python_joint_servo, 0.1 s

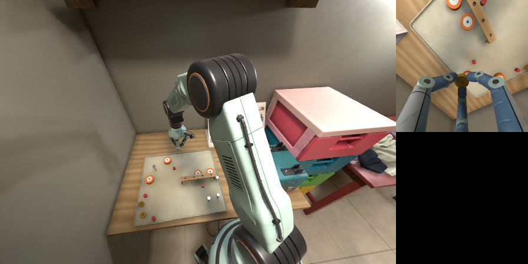R joints 6 25 100 1 48 -91, 487 -47 191, 0 0 -100, 9 100 0, 21, tips 0 -18 146, 16 10 146, -16 10 146. Torso joints 282. Base. Camera 38 160 757, 58 -44 -69, -60 -80 0
arm.servo_j([0.098, 0.430, 1.743, 0.023, 0.838, -1.597])
arm.gripper.move(0.021)
arm.move_thumb(0.000, -0.018, 0.146)
arm.move_index(0.016, 0.010, 0.146)
arm.move_middle(-0.016, 0.010, 0.146)
torso.move(0.282)
base.move(0.000, 0.000, 0.000)

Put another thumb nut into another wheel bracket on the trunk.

arm.servo_j([0.191, 0.350, 1.824, 0.034, 0.844, -1.715])
arm.gripper.move(0.007)
arm.move_thumb(0.000, -0.006, 0.141)
arm.move_index(0.001, 0.001, 0.138)
arm.move_middle(-0.001, 0.001, 0.138)
